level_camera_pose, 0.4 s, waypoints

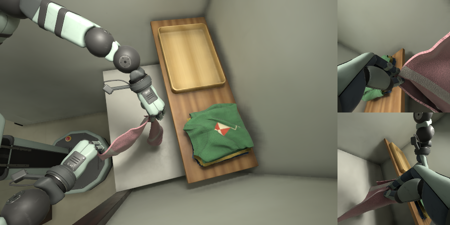R -173 515 53, 12 96 24, 48 -27 83, 0, tips 12 30 105, 15 42 105, 2 40 106, -11 38 102. L 3 516 155, 15 97 -18, -62 24 75, 0, tips 15 -31 105, 23 -41 105, 3 -39 105, -10 -38 102. Base. Camera 965, 9 94 32, 99 -10 0
R457629263512596524548473583000t500500500i500500500m500500500r500500500 L501629289515597482438524575000t500500500i500500500m500500500r500500500 B500500500

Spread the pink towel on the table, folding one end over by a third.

Rt503523490i501487495m502492496 Lt500479491i493512494m501504498
